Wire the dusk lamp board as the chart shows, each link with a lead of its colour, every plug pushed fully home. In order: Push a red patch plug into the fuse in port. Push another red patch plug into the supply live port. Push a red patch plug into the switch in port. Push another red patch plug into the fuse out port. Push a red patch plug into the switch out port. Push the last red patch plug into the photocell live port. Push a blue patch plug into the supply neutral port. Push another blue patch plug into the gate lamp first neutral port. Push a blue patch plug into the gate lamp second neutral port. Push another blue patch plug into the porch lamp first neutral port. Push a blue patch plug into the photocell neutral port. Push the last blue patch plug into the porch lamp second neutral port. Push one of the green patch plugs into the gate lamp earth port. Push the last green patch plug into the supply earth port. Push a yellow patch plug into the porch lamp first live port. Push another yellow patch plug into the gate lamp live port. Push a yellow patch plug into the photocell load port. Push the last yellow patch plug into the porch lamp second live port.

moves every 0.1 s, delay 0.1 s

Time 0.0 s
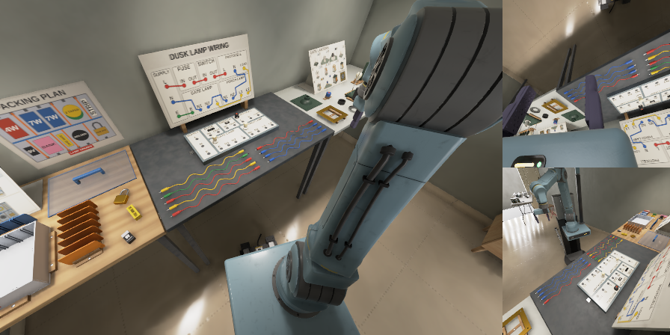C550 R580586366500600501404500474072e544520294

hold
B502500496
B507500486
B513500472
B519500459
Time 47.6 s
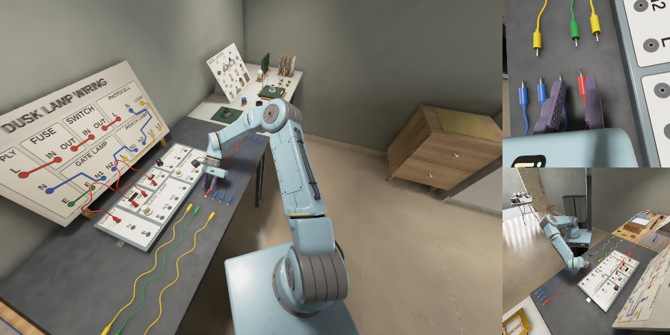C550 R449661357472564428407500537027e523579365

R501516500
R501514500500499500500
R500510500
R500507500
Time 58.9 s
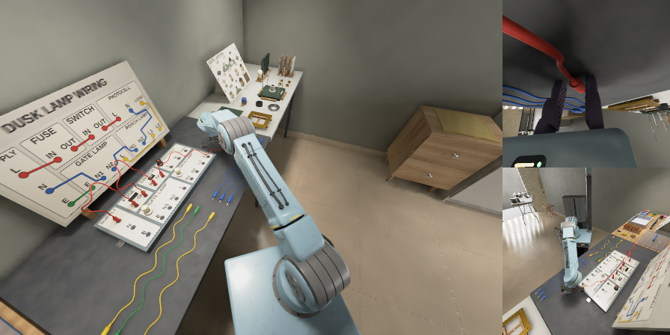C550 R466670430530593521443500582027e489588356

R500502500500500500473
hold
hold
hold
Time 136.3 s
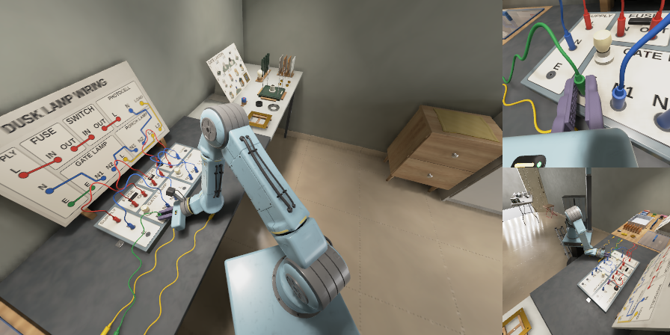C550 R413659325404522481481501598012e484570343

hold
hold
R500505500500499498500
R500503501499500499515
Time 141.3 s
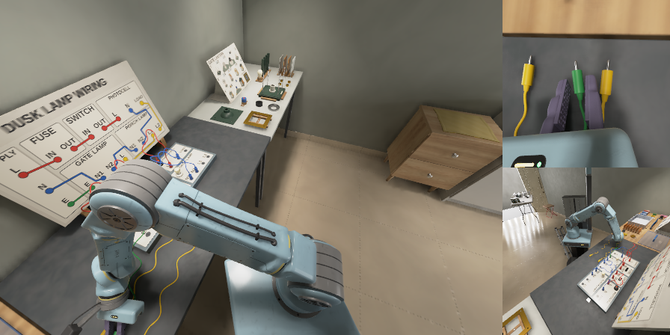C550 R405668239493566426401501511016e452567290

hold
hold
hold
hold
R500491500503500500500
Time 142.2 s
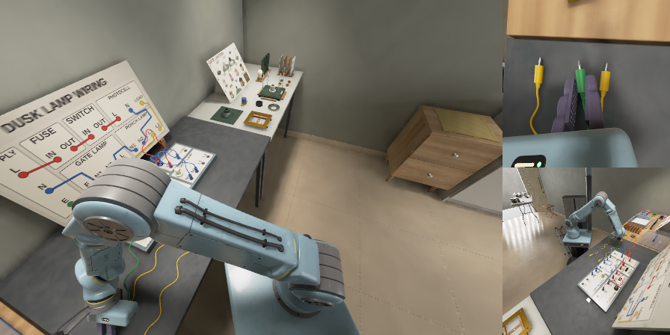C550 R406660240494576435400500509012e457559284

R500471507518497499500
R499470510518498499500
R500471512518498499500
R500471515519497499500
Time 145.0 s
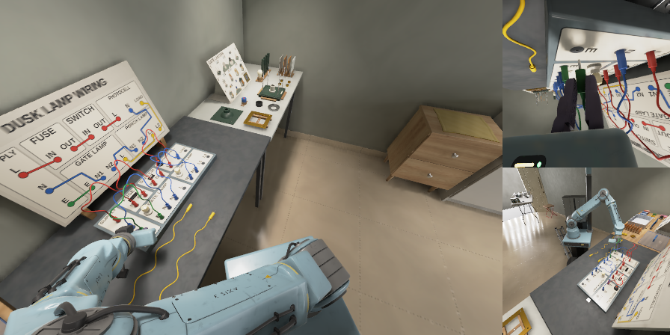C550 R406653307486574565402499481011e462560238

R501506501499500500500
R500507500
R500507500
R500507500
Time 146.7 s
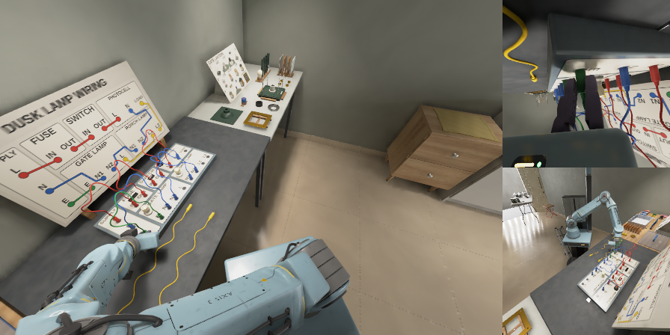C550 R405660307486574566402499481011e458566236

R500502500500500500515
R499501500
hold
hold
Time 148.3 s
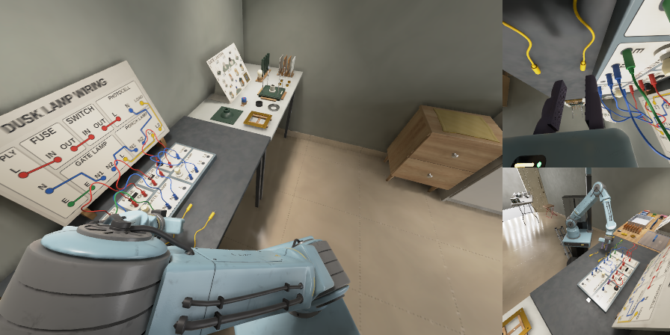C550 R431652317505588548401499512027e468547254

R510512540491512502500
R503513536492510502500
R498514529493508502500
R497514519495506501500
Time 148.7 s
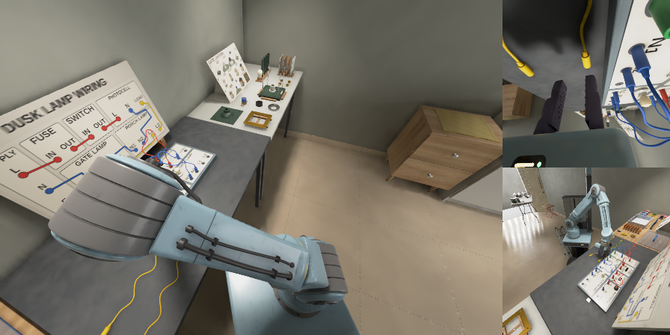C550 R434658333510593535404499529027e465547275

R497512511497504501500
R498507504
hold
hold
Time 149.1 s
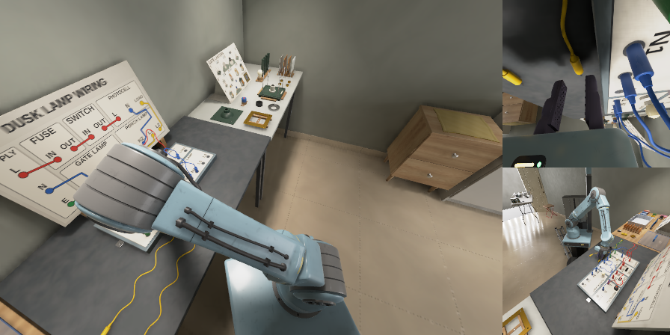C550 R433662337511594531406499534027e463551283

R502507501500502500497
R503514502500503500500
R503516502500502500500
R502514501
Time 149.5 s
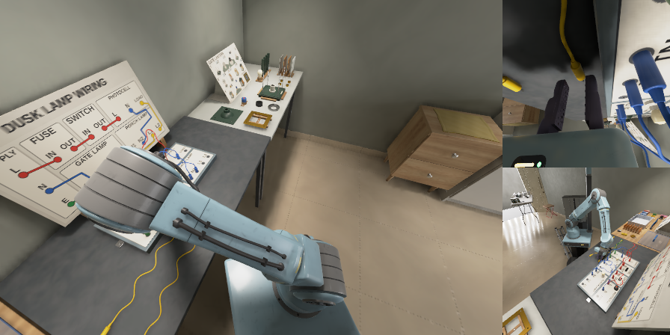C550 R434666338511594531407499536024e461553284

R501511500500501500500
R500507500
hold
R500501500
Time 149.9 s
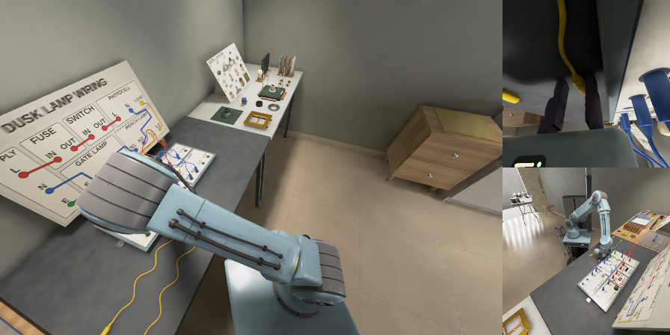C550 R434670338512594531407499537024e459556285

R500501500500500500476
hold
hold
hold
hold
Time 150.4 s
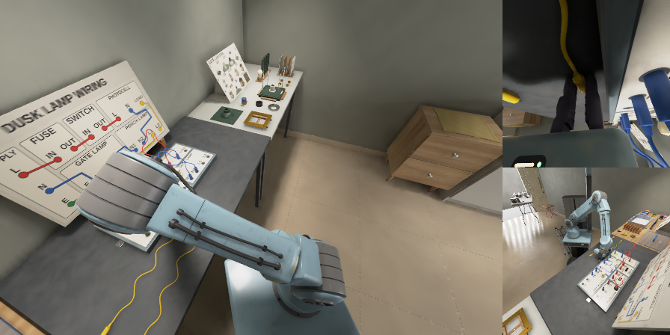C550 R434670338512594531407499537012e459556285

hold
hold
hold
R508491502497501501500
R518481504494503502500
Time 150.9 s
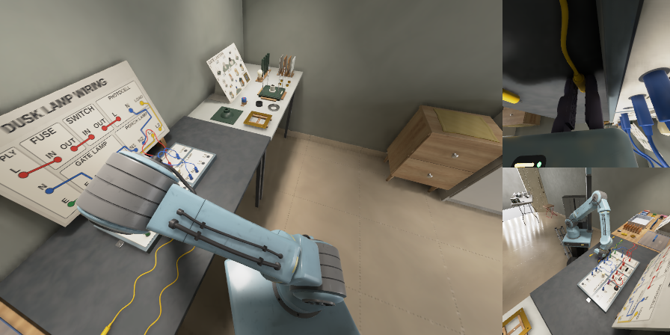C550 R434669338512595530407500537011e459556285

R531476509490506505500
R539478512487507506500
R542480517485508507500e548474542
R538483519485509508500e542482537
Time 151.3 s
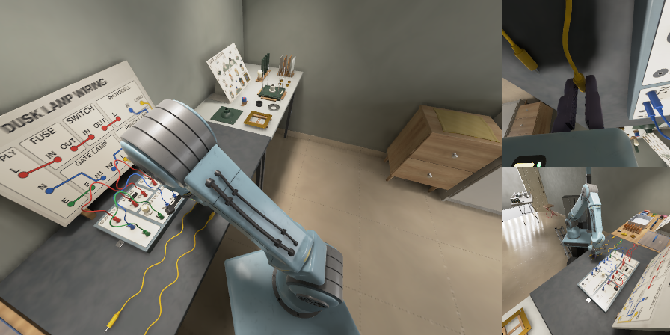C550 R448659343506599514411499545011e473544297

R532486522485509509500e536489534
R526487525486508509500e535494534
R521489528486508509500
R516490530486509510500
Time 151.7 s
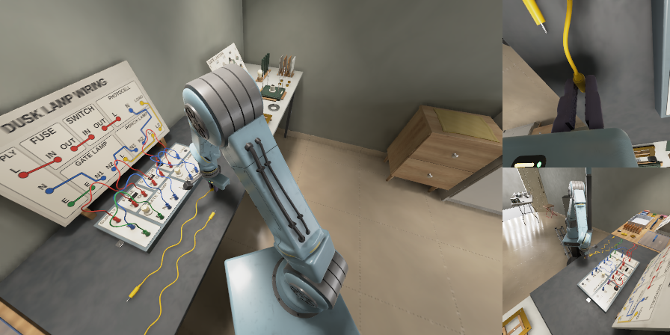C550 R462653353494600492418500557011e490538313

R510491532487509511500
R504493532487509511500
R499494531488509511500
R495496530488509512500
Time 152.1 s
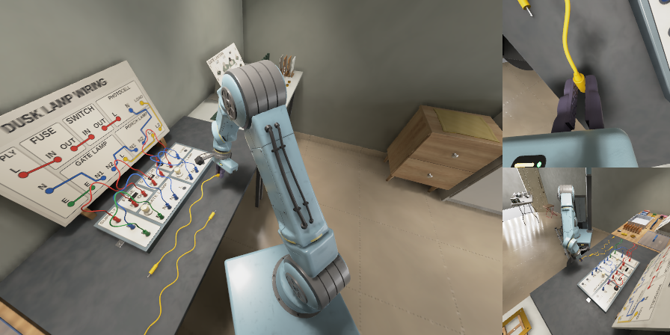C550 R465649367476594474427500568011e502542328

R491497527489508513500
R489498526489508513500
R487498524489509513500
R485500522490509513500
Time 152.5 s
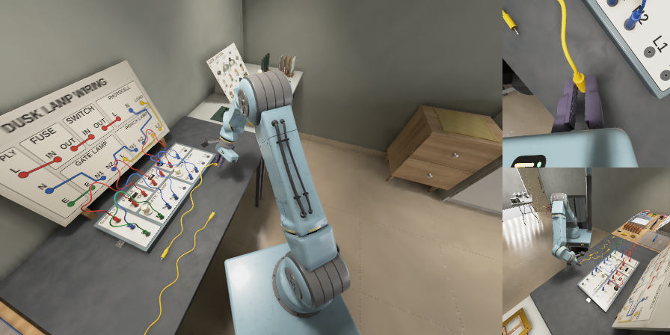C550 R461648379456582463436500577011e508550341

R483501521490509514500
R483501520491509514500
R483502517491509514500
R482503515492509515500
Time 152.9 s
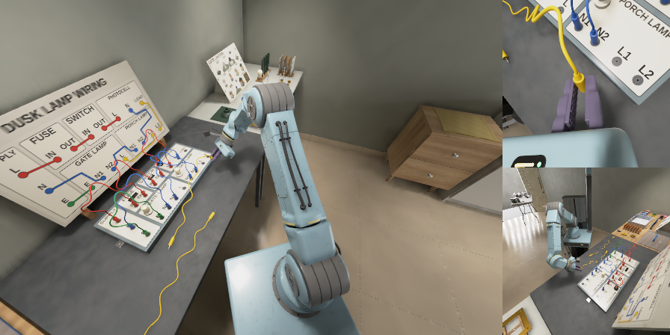C550 R453648388435564459447500585011e512561352

R481505514493509515500
R481505511493509515500
R482506508494508514500
R485507505495507511500
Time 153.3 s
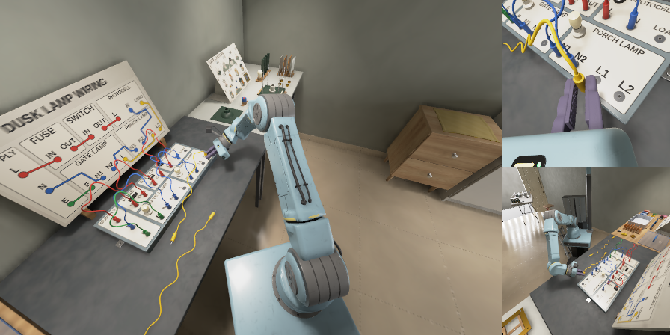C550 R445649394418543463459500591011e516571359

R487507502496505507500
R488507500498503504500
R492506499
hold
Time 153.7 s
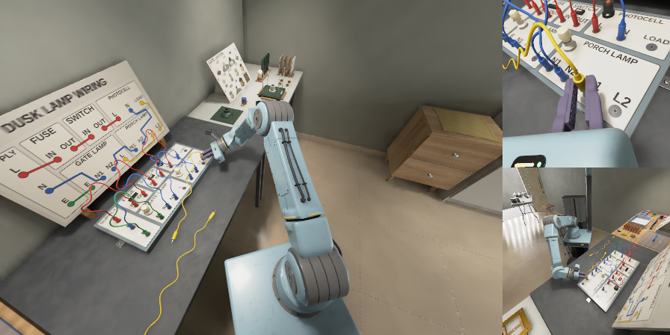C550 R440652395412533466465501594011e516578363

hold
R500500500
hold
R500503500
R500506500500499499500
R500507500
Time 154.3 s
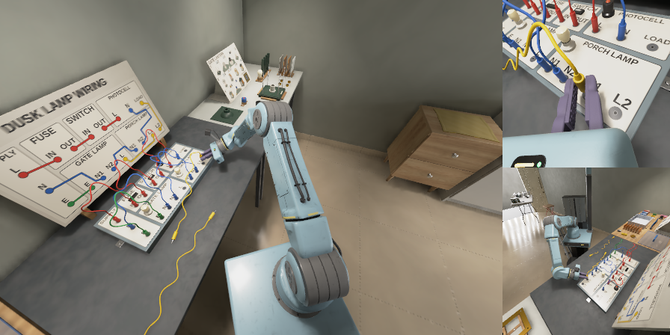C550 R439653395412533467465500594011e516579363

R500506499
R500506499
R500507500
R500505500
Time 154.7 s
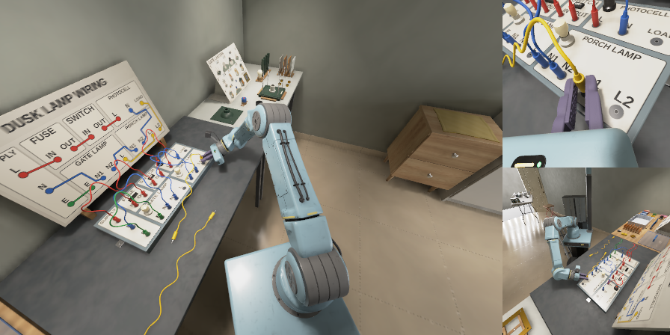C550 R439656395412534466464501593011e515581364

R500503500
hold
hold
R500508500
R500513500
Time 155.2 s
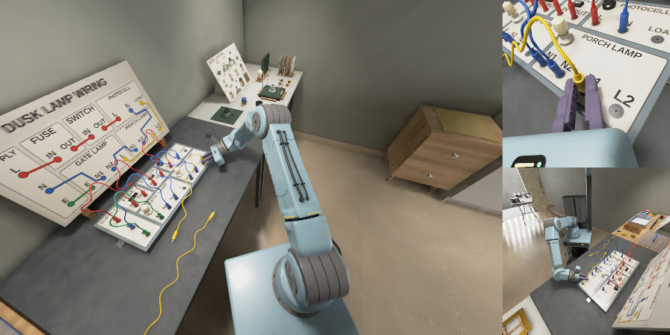C550 R439657395412533466464501593011e515582364

R500514500
R500515500501500499500
R500511500
hold
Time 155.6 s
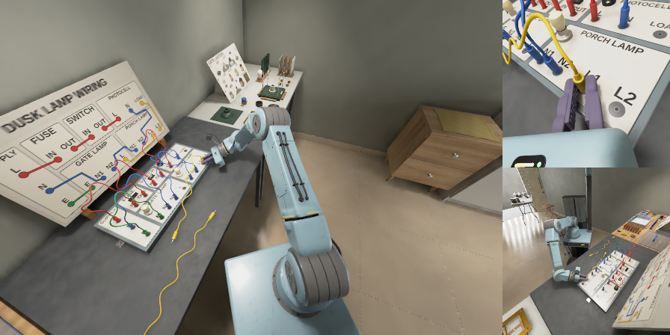C550 R439659395412532466464500593011e515584366

hold
R500506500501500499500
R499502501500500500515
R499501501
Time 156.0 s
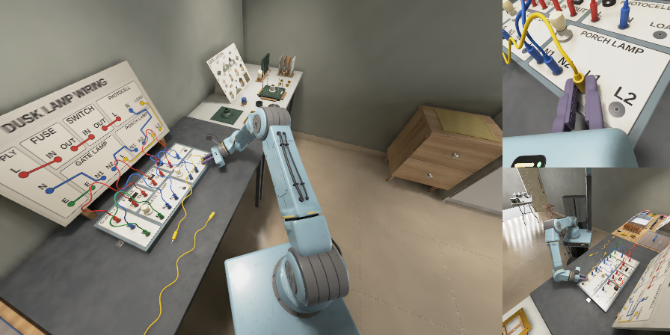C550 R439659395412531466464500593012e516584365

hold
hold
R501499501
R504497505
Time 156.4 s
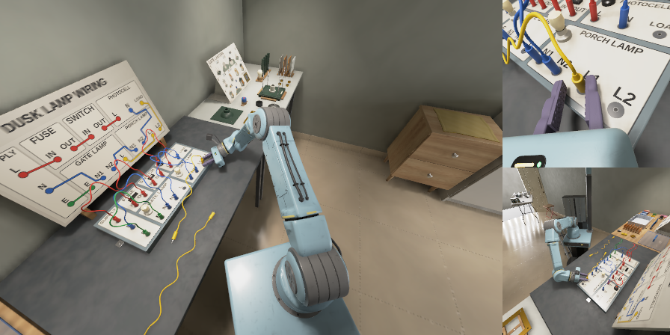C550 R439659395412532466464501593027e516585365

R509494506500499500500
R518491495501496498500
R524488481502492496500
R520489466503488494500
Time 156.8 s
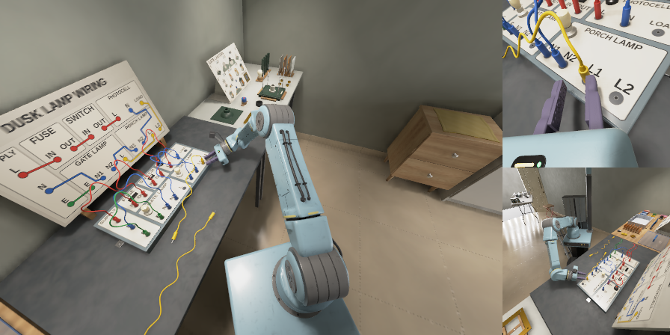C550 R445656394414534462460500592027e518582365

R514494455504485492500
R506496449504483492500
R503497447505483493500
R498499447505483493500
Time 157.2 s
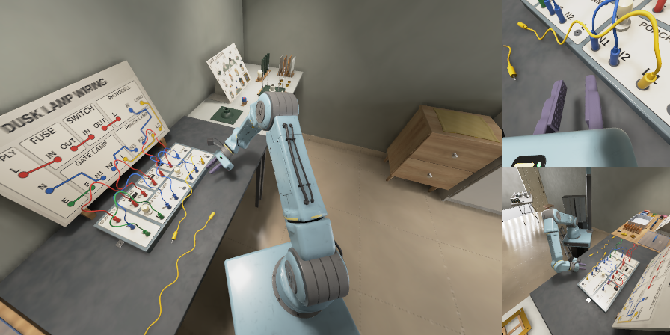C550 R450653375428545447441500581027e518570359

R495500448506483493500
R491501448506483493500
R488501448506484494500
R486501451507484495500
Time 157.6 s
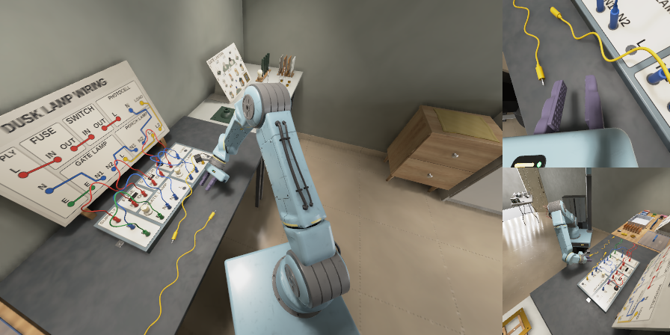C550 R448653352448557437423500564027e510560350

R484502451507484495500
R480503452508484495500
R478504455508484495500
R476505456508484496500
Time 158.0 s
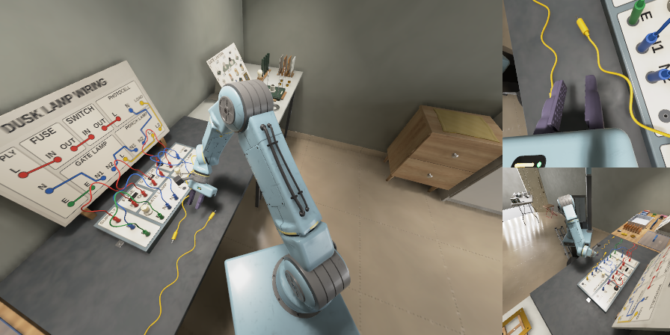C550 R440655330468568434410500543027e497554339

R474506459508485497500
R475507465507487498500
R478508472506489498500
R485510481504492499500
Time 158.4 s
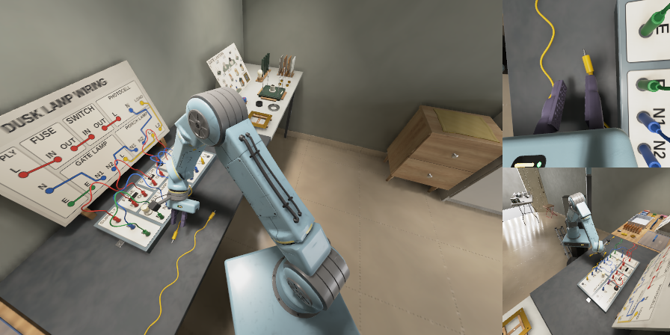C550 R430657313485576437403500523027e484553328

R490510489503495500500
R495506496
R498502498
hold
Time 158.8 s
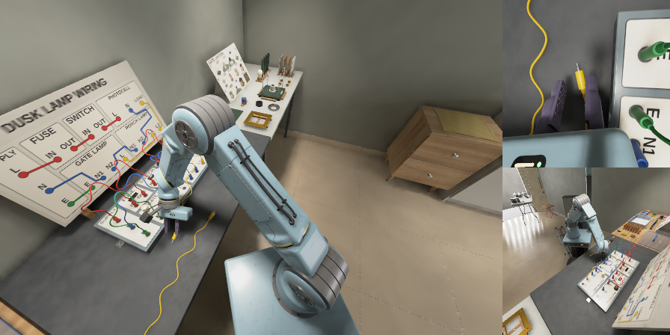C550 R426661309490578439401500516027e478555324

hold
R501507500500498500500
R502514500500496500500
R501516500500497500500
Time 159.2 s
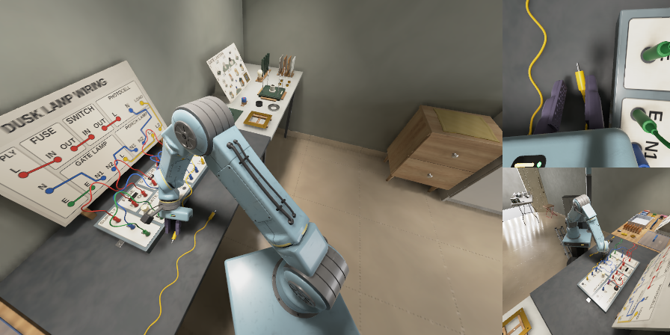C550 R426663309491578439401500514027e477556325

R501515500500498500500
R501511500
R500507500
R500503500
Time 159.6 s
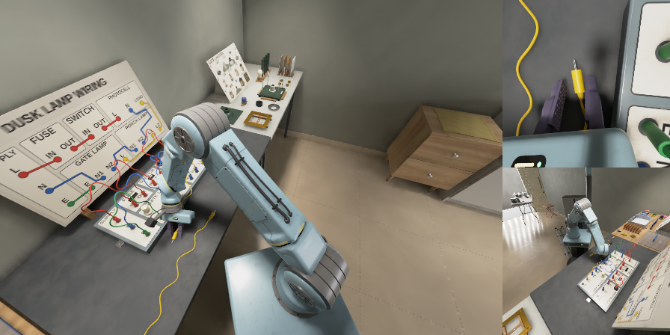C550 R427669309493578438401500512027e475561327

hold
R500501500501500500490
R500501500501500500490
R500501500500500500490
R500501500500500500479
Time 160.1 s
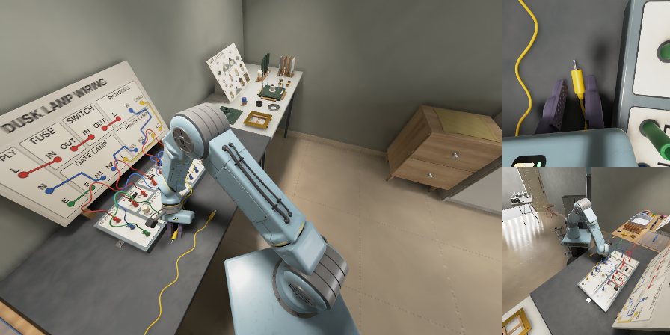C550 R426669309493579439401500512021e474561327

hold
hold
hold
hold
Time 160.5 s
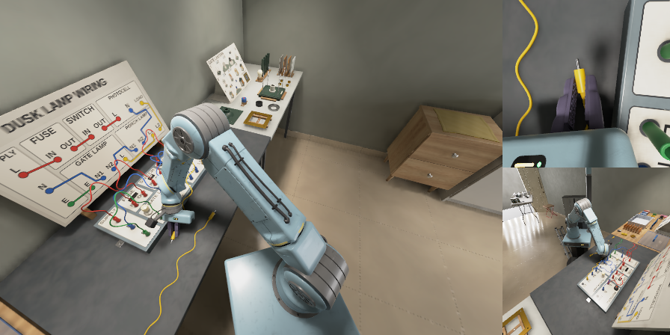C550 R426669309493579439401500512012e474561327

hold
hold
R501489500503498500500
R502475500506496499500
R506463499510493499500
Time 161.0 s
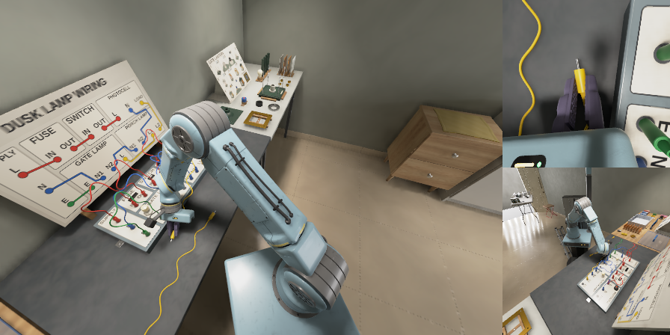C550 R427665309494580441400500510012e475559325

R509457500514490499500
R513454500516490499500
R516455500516490500500
R519456502516490501500
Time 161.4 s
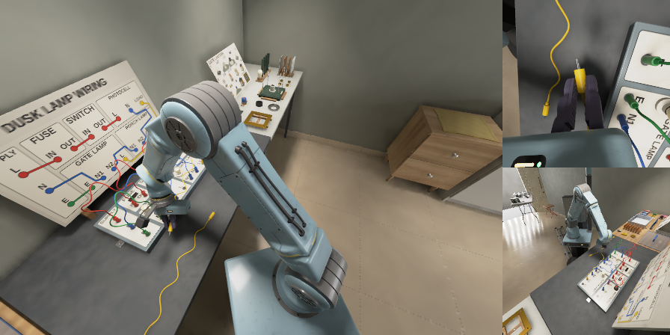C550 R431647309501591459400500496012e482543310

R521456503516490501500
R523456504516491502500
R523457506516491502500
R524458510516491503500
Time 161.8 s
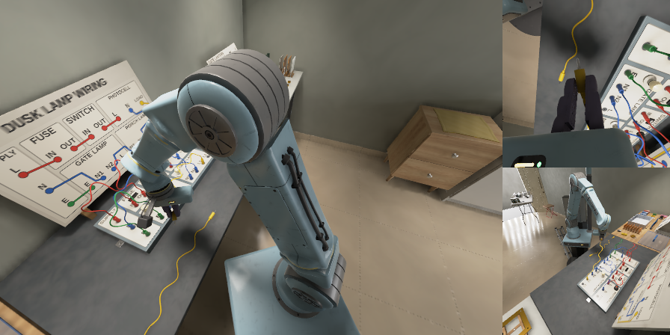C550 R441627310502598482402499481012e497529295

R524459514516491503500
R522461521516492504500
R517467529516492505500
R506483539516492505500
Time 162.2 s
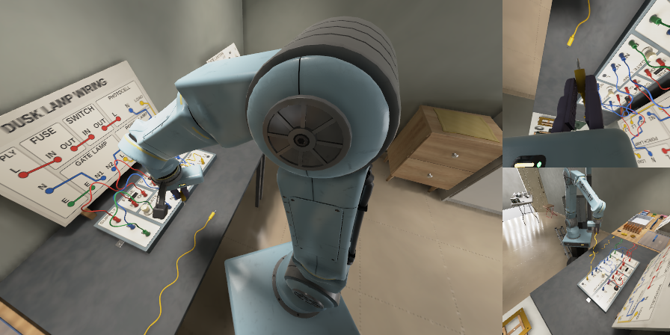C550 R450610318497600507405499468011e515520284

R493500545516492506500
R482515544517493507500
R478524538517494507500
R474531534516494508500
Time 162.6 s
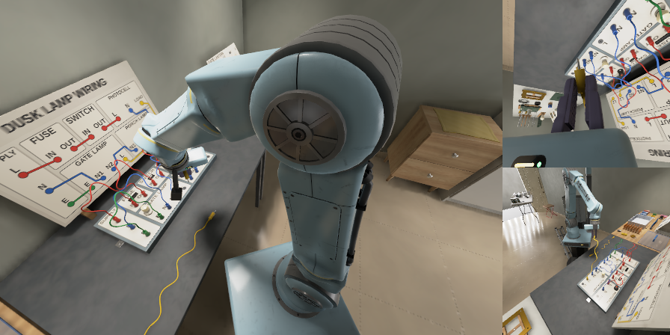C550 R446611336485594530409499458012e515520285

R474534530515494508500
R480528520512495506500
R487520511508497505500
R491515508506498504500
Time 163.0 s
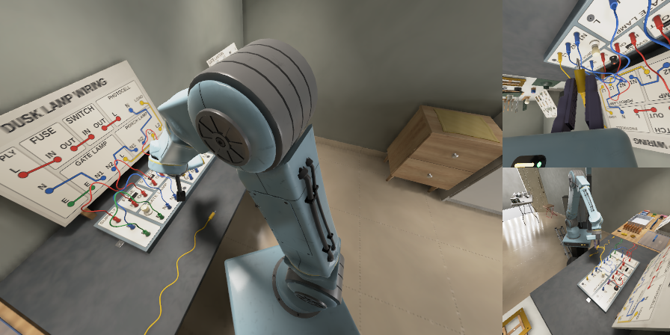C550 R437624347473585545413500450012e502525289

R491516508506498503500
R490516508506498503500
R491516507505498504500
R492516506505498504500
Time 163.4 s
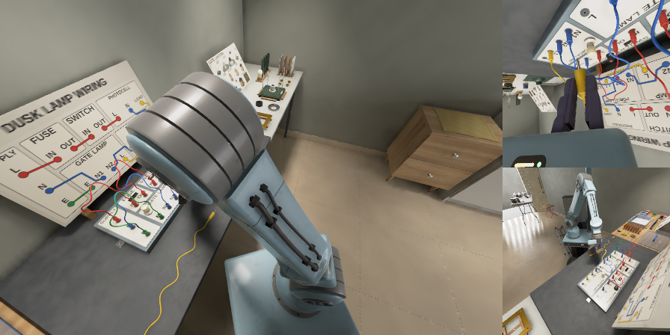C550 R433631351467579551415499447012e489530283

R492515506506498503500
R492516506506498503500
R492516507506498504500e465532481
R492518507506498505500e468532487
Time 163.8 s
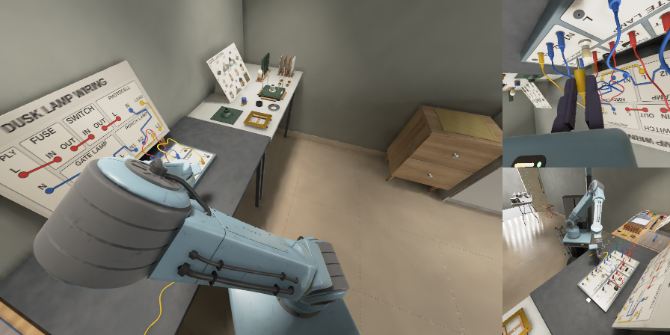C550 R429638353462573556417499445012e470543270

R492526507508498505500e463542486
R492531505509498506500e461551485
R496526504507498504500e470545489
R499518502503499502500
